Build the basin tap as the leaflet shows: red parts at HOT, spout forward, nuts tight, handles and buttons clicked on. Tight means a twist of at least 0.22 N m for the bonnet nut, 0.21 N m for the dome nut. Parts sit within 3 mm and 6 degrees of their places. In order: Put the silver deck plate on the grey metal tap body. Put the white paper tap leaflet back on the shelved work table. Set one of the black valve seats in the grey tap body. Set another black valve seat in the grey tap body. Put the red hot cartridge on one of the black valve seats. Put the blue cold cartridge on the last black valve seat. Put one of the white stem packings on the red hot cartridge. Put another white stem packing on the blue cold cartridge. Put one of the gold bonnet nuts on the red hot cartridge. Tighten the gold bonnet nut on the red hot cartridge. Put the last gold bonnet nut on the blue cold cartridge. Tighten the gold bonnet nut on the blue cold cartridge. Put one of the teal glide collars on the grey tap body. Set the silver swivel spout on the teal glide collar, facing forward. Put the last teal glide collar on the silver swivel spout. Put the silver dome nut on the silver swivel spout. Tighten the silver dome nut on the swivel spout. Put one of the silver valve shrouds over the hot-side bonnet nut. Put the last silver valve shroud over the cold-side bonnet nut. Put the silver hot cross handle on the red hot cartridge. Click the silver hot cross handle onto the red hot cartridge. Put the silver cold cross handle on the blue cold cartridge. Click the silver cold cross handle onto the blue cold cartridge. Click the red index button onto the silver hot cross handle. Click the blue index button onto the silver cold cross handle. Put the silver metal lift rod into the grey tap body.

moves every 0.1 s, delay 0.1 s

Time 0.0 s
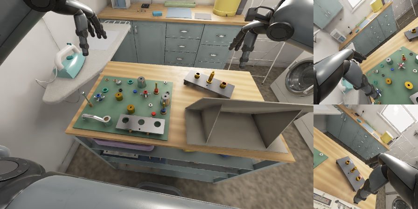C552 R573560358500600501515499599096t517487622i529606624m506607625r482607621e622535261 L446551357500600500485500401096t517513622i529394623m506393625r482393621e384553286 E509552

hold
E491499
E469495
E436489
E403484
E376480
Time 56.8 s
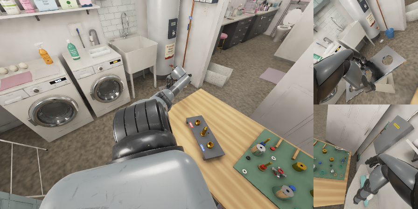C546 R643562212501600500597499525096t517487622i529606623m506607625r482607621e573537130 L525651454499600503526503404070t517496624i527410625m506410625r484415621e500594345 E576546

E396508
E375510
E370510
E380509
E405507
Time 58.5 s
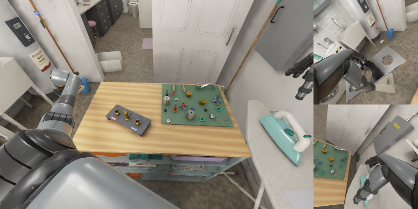C549 R608560328500600501545499589096t517487622i529606623m506607625r482607621e625536221 L349644398497600502590503456070t517496624i527410625m506410625r484415621e413593306 E527550

L500462499
L501460499
L503461499
L511464496500503500500
L520469492500506500500
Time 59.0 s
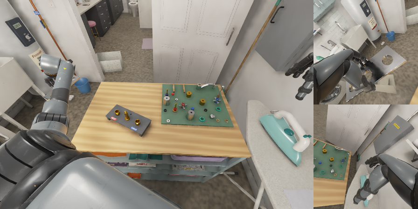C549 R608560328500600501545499589096t517487622i529606623m506607625r482607621e625536221 L350623398497600502590504456070t517496624i527410625m506410625r484415621e410591305 E527550

L530481487500512500500
L537491485500517501500e496519472
L540500483499520501500
L542504483499521500500
L542507484500520500500
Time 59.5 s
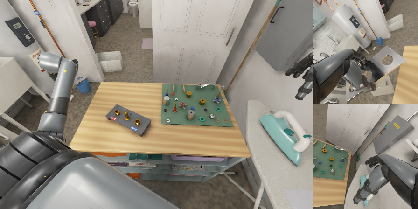C549 R608560328500600501545499589096t517487622i529606623m506607625r482607621e625536221 L368617391495600503574505433070t517496624i527410625m506410625r484415621e408599292 E527550

L542507484500520501500t503482499i500510500
L542507484500521500500
L542507484500521500500e499508473
L542506484500520501500
L543506483500520501500
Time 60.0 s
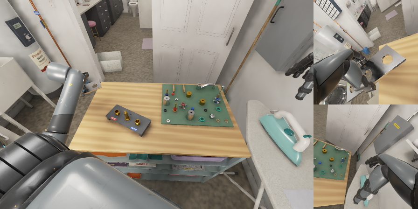C549 R608560328500600501545499589096t517487622i529606623m506607625r482607621e625536221 L391620382494600504545507411070t519496624i528410625m506410625r484416621e409607277 E527550

L544507484499520500500
L545507484499520500500t500483500i500511501r500499500
L547508483499520501500i500511501
L546507483499519501500i500511501
L546507484499519501500i500511500r500501500
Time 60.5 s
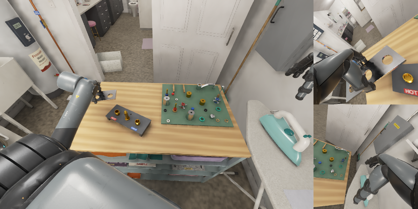C549 R608560328500600501545499589096t517487622i529606623m506607625r482607621e625536221 L415624374493600505509506401070t518496624i528410625m506410625r484415621e410609265 E527550

L547507485500520501500
L547507485500520501500
L546506485499519501500
L545506485499519501500e495497498
L543507486499518501500
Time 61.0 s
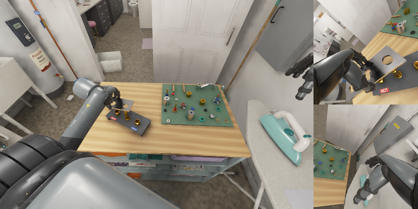C549 R608560328500600501545499589096t517487622i529606623m506607625r482607621e625536221 L440628366492599507473504404070t518496624i527410625m506410625r484416621e410609260 E527550

L536508488499515501500
L527508491500511500500
L515509495
L505509498
L500505500
